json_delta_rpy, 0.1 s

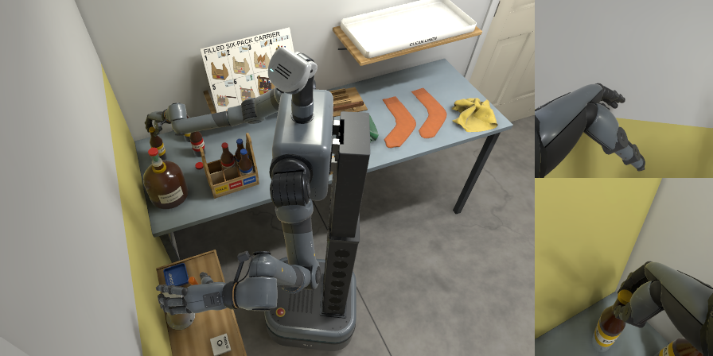R 767 -381 186, 36 13 -92, 76 -61 22, 19, tips 17 29 123, 25 64 124, 6 64 124, -13 41 59. L 313 513 554, 70 -46 -55, -69 -64 -34, 96, tips 17 13 122, 29 -106 123, 6 -107 125, -18 -107 121. Base. Camera -22 966 1565, 13 -62 -77, -99 -13 -6

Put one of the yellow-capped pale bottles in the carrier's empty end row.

{"right": {"position": {"x": -1.0, "y": 0.4, "z": 8.2}, "grip": 0.04}}
